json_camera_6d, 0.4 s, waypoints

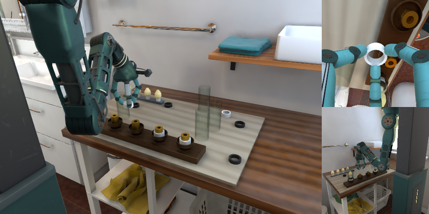R -125 -21 948, 5 89 45, -73 34 -60, 33, tips 0 -24 152, 22 13 152, -21 12 152. Base. Camera 528, -4 -90 -44
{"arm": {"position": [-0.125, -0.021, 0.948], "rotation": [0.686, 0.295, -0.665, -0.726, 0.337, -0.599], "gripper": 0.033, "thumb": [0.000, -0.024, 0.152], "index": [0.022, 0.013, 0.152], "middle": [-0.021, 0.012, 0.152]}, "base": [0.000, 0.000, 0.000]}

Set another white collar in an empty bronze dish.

{"arm": {"position": [-0.178, 0.003, 0.936], "rotation": [0.789, 0.240, -0.566, -0.613, 0.372, -0.697], "gripper": 0.018, "thumb": [0.000, -0.016, 0.150], "index": [0.012, 0.007, 0.148], "middle": [-0.011, 0.006, 0.148]}, "base": [0.000, 0.000, 0.000]}
